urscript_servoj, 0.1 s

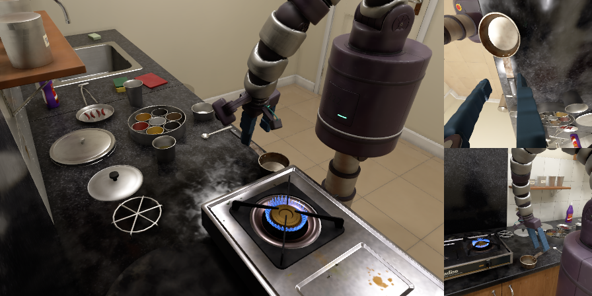R joints 15 16 -30 25 38 13 79, 462 -62 935, -12 -33 -94, 98 12 -16, 70. Torso joints 350. Camera 955 582 1485, -43 -69 -59, -85 53 0
servoj([0.2682, 0.2769, -0.5241, 0.4327, 0.6580, 0.2322, 1.3704])
rq_move(101)
set_torso([0.350])

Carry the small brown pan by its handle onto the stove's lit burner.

servoj([0.2474, 0.3030, -0.5174, 0.4370, 0.6282, 0.2032, 1.4280])
rq_move(126)
set_torso([0.362])
